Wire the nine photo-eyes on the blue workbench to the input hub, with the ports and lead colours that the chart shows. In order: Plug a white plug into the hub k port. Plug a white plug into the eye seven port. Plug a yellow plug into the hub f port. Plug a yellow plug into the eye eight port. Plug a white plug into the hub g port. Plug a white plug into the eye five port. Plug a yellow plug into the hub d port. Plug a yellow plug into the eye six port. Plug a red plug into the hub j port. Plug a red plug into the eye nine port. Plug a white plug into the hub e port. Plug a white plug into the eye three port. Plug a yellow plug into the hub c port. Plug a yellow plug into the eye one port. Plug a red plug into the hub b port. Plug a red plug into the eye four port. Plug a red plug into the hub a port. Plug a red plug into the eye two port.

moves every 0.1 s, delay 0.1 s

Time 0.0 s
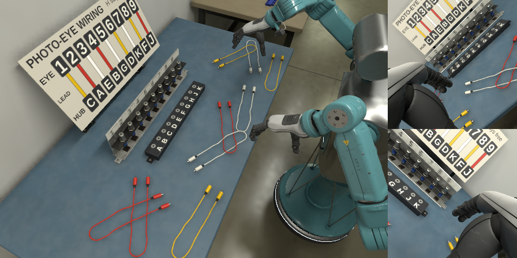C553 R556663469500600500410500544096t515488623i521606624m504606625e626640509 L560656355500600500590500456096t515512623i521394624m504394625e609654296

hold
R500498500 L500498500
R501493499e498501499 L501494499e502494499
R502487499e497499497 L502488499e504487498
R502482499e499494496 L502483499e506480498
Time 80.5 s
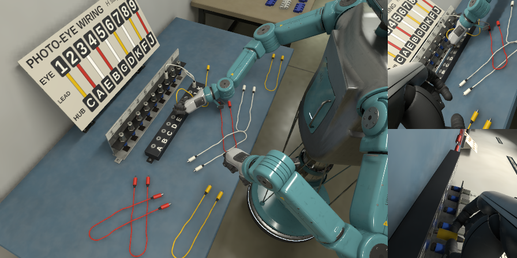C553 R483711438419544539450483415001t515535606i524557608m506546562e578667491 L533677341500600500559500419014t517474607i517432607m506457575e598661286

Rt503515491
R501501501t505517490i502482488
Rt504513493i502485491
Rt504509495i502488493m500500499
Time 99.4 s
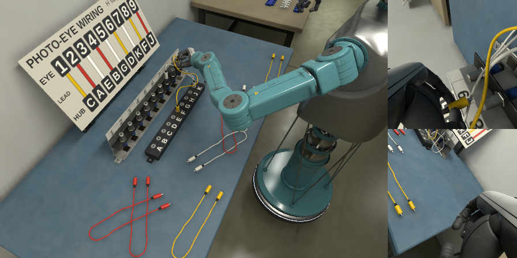C553 R637677558500600500400500495014t517526606i517567608m506544574e731626547 L480689481414548518482505402001t518465606i519443608m507455562e534651381

L488502503t500490495i502511494
L493500501m500500501
L498500500
hold
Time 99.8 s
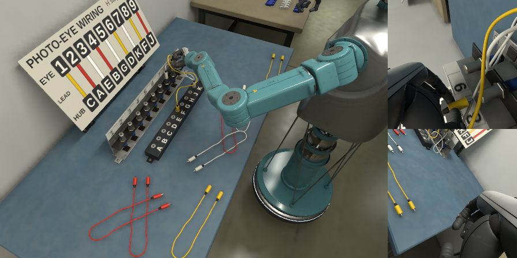C553 R637677558500600500400500495014t517526606i517567608m506544574e731626547 L476689482414548518482505402002t518466606i518443608m507454562e533651382

hold
L500502500499501503500
L501505500499501505500
L501507500499500504500
L500507500
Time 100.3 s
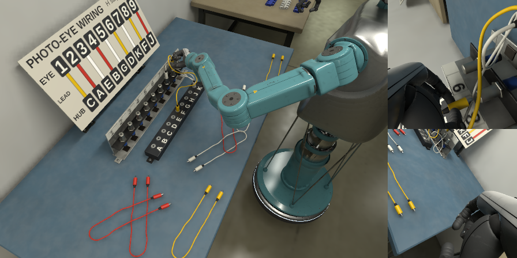C553 R637677558500600500400500495014t517526606i517567608m506544574e731626547 L477690482413545519481504402002t518466606i518443608m507454562e534653382

L500506499
L500505499500500501500
L500504499t501489495
Lt502487493i503514492
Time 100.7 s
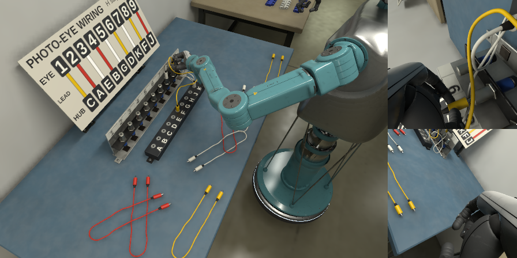C553 R637677558500600500400500495014t517526606i517567608m506544574e731626547 L477692482412543518481503402002t517466606i518443608m507454562e535655383

Lt502484492i503516491
Lt503482490i504517489
Lt503480488i504520486
L499504499t503479487
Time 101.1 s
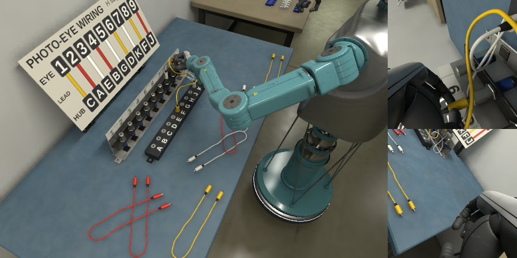C553 R637677558500600500400500495014t517526606i517567608m506544574e731626547 L477692482412543518481503402001t517465606i518443608m507454562e535655382

L499506499i505521485
L499508499
L499509498
L499510498
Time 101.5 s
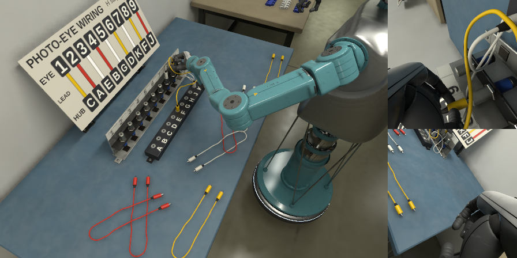C553 R637677558500600500400500495014t517526606i517567608m506544574e731626547 L477693482412543519481503402001t516465606i518443608m507454562e535656383

L498511498
L498512498
L498513498
hold
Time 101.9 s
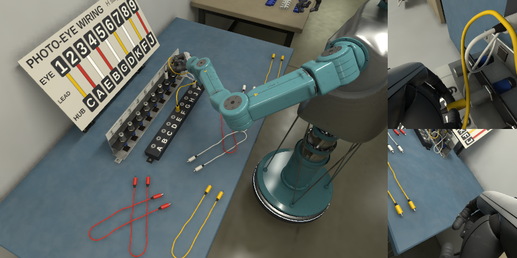C553 R638677558500600500400500495014t517526606i517567608m506544574e731626547 L477694482412543519481504402001t515465606i518443608m507454562e535656383

L499511498
L499506499
L500504499
L500502500
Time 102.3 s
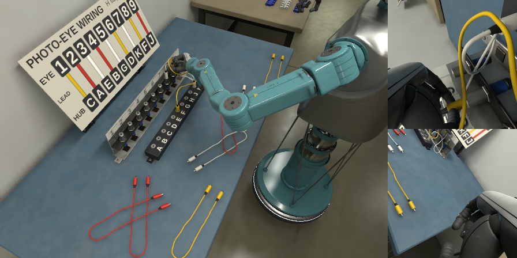C553 R637677558500600500400500495014t517526606i517567608m506544574e731626547 L477695482412543519481503402001t516465606i518443608m507454562e535656383

L500500500
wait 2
Lt503480488i504519487
Lt503485492i503514491m500501503
Lt502495498i501503497m500501506
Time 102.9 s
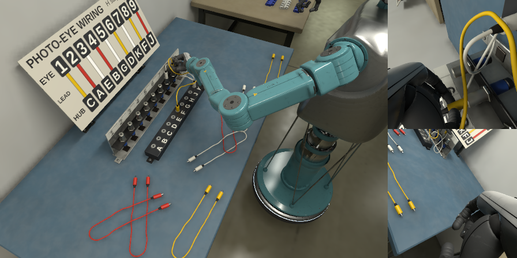C553 R637677558500600500400500495014t517526606i517567608m506544574e731626547 L477694482412544518481503402001t517465606i518443608m507454562e535656383

Lt501502500i499496499m500501509
L500501500t500503500i499495499
Lt500503501i499495500m499501505
Lt501503500m499501503
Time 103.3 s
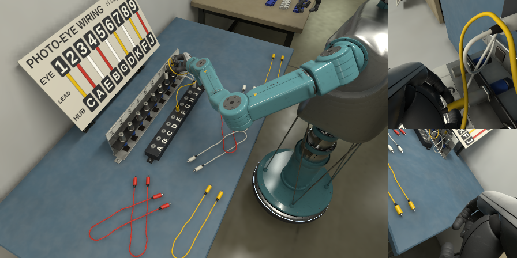C553 R637677558500600500400500495014t517526606i517567608m506544574e731626547 L477695482412544518481503402005t517468606i518439607m507456572e535656383

L504498500t501501500i500499500m500500502
L508495498t500502500i500498500
L515491496
L522487495t500503500i500498500
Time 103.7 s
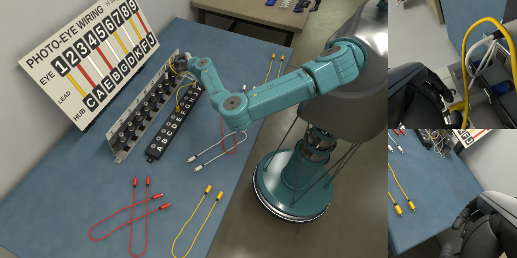C553 R637677558500600500400500495014t517526606i517567608m506544574e731626547 L478694482412544518481503402008t518470606i518436608m506456574e535656382

L529483495t500503500i500498500
L531481494i500498500
L525484495i499498500
L516489497
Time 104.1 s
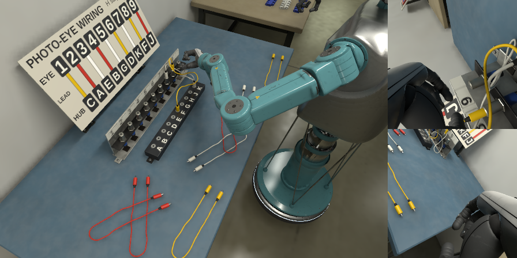C553 R637677558500600500400500495014t517526606i517567608m506544574e731626547 L490687479412543518481503402013t518473606i518434608m506456574e536653376

L507495499
hold
L500500500
hold
L500500500
hold
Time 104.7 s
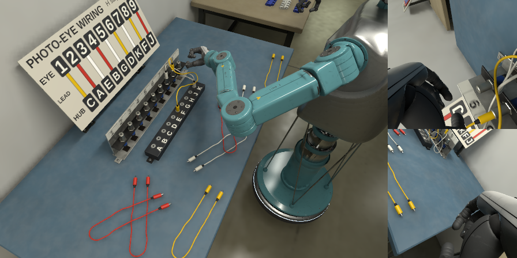C553 R637677558500600500400500495014t517526606i517567608m506544574e731626547 L494684478412544518481503402014t518473606i517432608m506456574e536652375

B498502498
B492509492
B483518484
B474527476
B467534469
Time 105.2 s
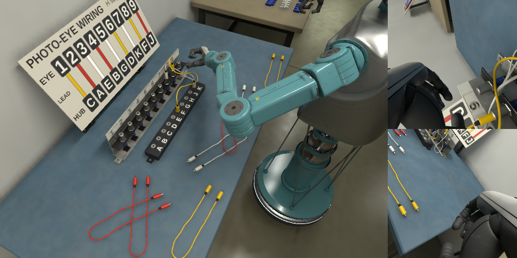C553 R642678552500600500400500499014t517526606i517567608m506544574e736626533 L496684477413544521478503403014t518473606i517432608m506456574e534652370

B463540463
B460544460
B459545459
B459544459
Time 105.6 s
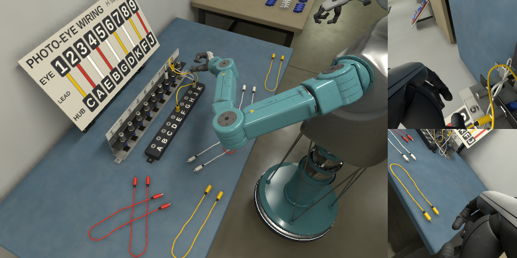C553 R655677527500600500401500510014t517526606i517567608m506544574e747626496 L501684470416544531467503406014t518473606i517432608m506456574e526652359

B462541461
B466537466
B472530472
B479522479
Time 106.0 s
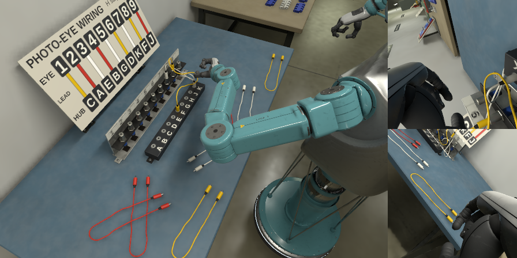C553 R665677501500600500402500522014t517526606i517567608m506544574e753626463 L506684462420543541456503410014t518473606i517432608m506456574e519652351

B487514487
hold
hold
hold
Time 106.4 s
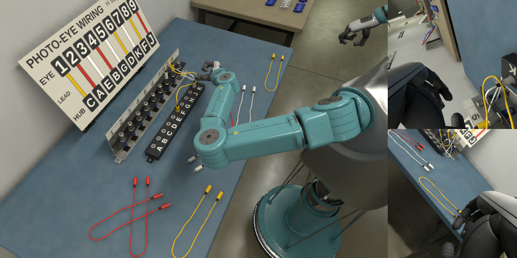C553 R667677494500600500403500525014t517526606i517567608m506544574e754626456 L507684460421543544453503412014t518473606i517432608m506456574e517652349

hold
hold
hold
hold
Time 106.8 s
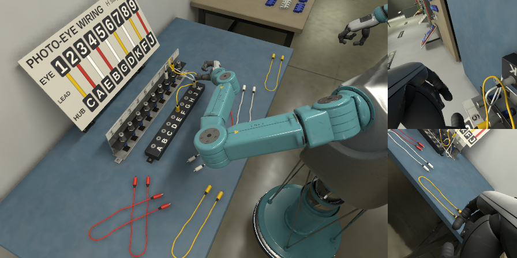C553 R667677494500600500403500525014t517526606i517567608m506544574e754626456 L507684460421543543453503412014t518473606i517432608m506456574e517652349

hold
hold
L504501500498496497500
L508503502497492493500
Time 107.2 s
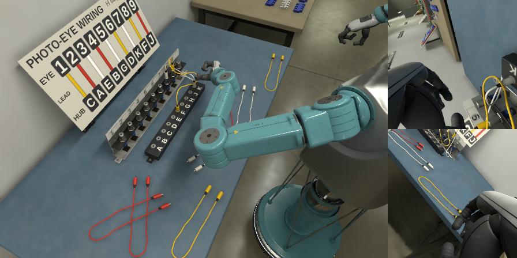C553 R667677494500600500403500525014t517526606i517567608m506544574e754626456 L508684460421545541455503411014t518473607i517432608m506456574e517653350

L513504503495487489500
L517505504494482485500
L519506504495480482500
L519508503496479481500
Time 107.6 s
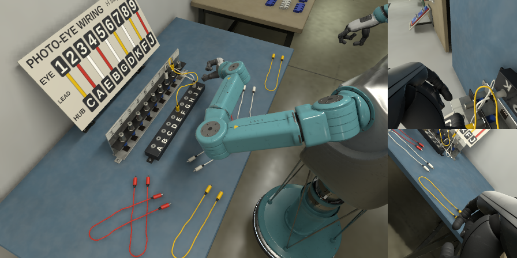C553 R667677494500600500403500525014t517526606i517567608m506544574e754626456 L515687461426564518478503402014t518473607i517432608m506456574e519657361

L519507503497479481500
L520507503498479480500
L521507503500479480500
L522507502502479481500
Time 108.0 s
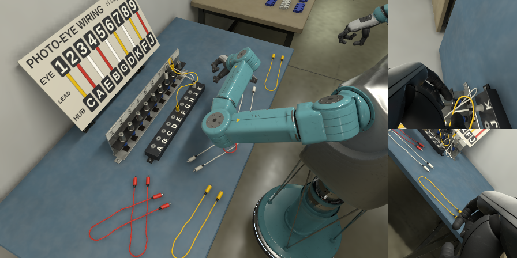C553 R667677494500600500403500525014t517526606i517567608m506544574e754626456 L524691461446584496511502401014t518473607i517432608m506456574e524662373

L522507501504479482500
L522508501505478482500e512511513
L522508501506479482500
L522508501508479482500
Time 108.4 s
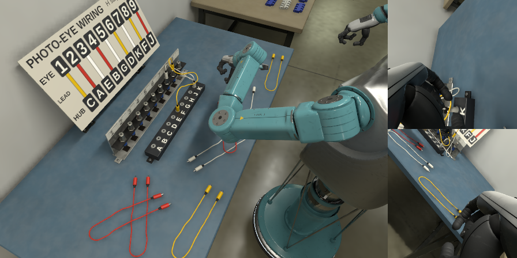C553 R667677494500600500403500525014t517526606i517567608m506544574e754626456 L535695461474596490542502409014t518473607i517432608m506456574e530667379

L522509500510479483500
L523509499511479484500
L523509499512479485500
L523509498513479486500
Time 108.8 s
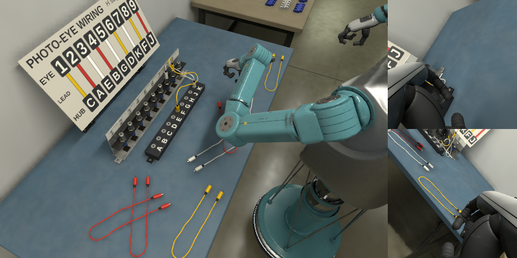C553 R667677494500600500403500525014t517526606i517567608m506544574e754626456 L546699462501600502569501428014t518473607i517432608m506456574e537676379

L524510498515479488500
L525512498516479489500
L527516498516479490500
L529520498517478491500
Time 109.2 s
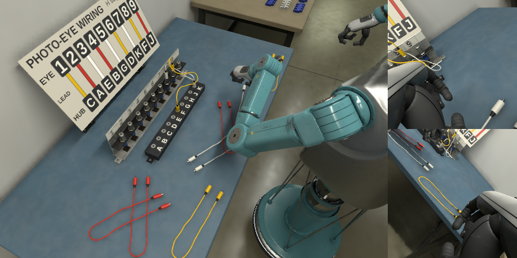C553 R667677494500600500403500525014t517526606i517567608m506544574e754626456 L556703462513596524587501450014t518473607i517432608m506456574e544684375

L531522498518479492500e533523484
L530522497517480494500e533520485
L524518498514484496500
L516512499509490498500
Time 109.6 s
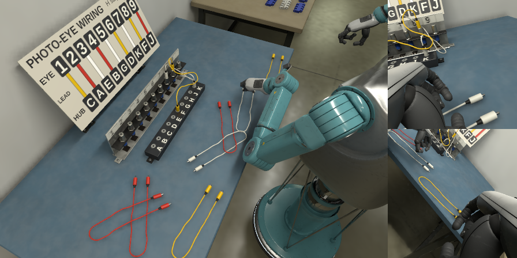C553 R667677494500600500403500525014t517526606i517567608m506544574e754626456 L569712462510584553598500481014t518473607i517432608m506456574e562695367

L508506500505495499500
L503502500
hold
hold
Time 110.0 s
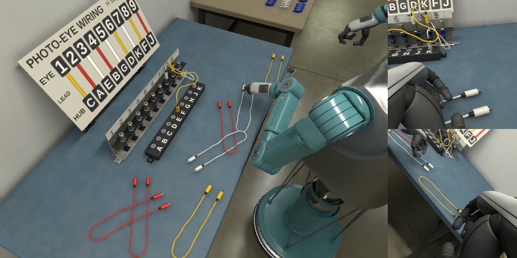C553 R667677494500600500403500525014t517526606i517567608m506544574e754626456 L571714462509582557599500485014t518473607i517432608m506456574e564697366

hold
hold
L500501501
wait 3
L500503504500501500500
L500506509500503500500
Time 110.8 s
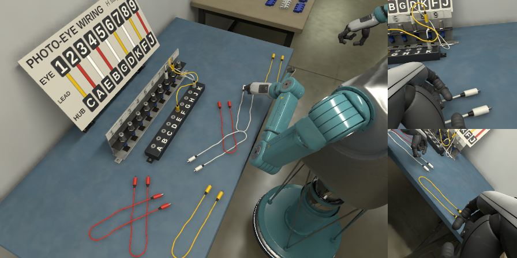C553 R667677494500600500403500525014t517526606i517567608m506544574e754626456 L571714462509582557599500485014t518473607i517432608m506456574e564696367

L499511516500505500500
L499516521500506500500
L500518520500506500500
L501517516500505500500
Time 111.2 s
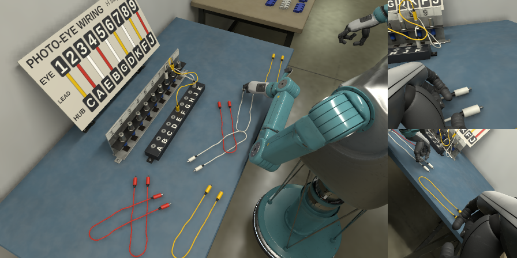C553 R667677494500600500403500525014t517526606i517567608m506544574e754626456 L571720470513582556598500478014t518473607i517432608m506456574e564696370

L501514510
L501512506e500498503
L501508503e499499502
L500504501
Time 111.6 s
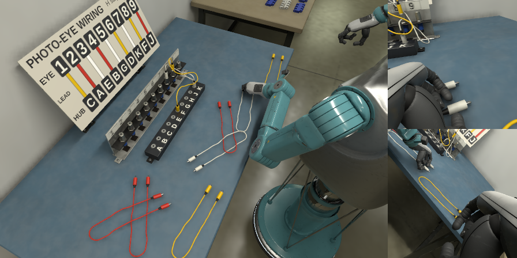C553 R667677494500600500403500525014t517526606i517567608m506544574e754626456 L572725473515582555597500475014t518473607i517432608m506456574e564695372

hold
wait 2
Lt499501500
Lt500497500i500503500
Lt500495500i501505500
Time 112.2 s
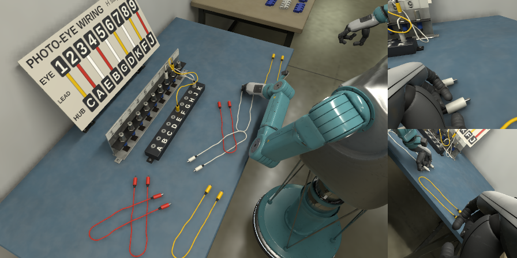C553 R667677494500600500403500525014t517526606i517567608m506544574e754626456 L572726474515582556597500475014t517473606i517433607m506456574e564695372

hold
Li501505500
Li500505500
Lt500499500i500505500
